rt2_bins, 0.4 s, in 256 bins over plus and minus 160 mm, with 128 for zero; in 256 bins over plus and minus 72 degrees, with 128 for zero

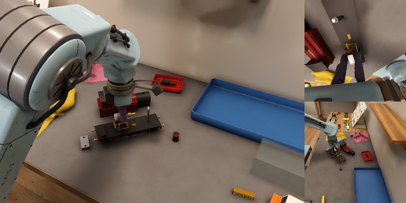R 509 -49 79, 0 0 -100, -70 -72 1, 19. Base. Camera 56 -373 563, 70 36 -62, 47 -88 2

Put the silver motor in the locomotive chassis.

0 128 127 114 128 128 131 255 128 128 128
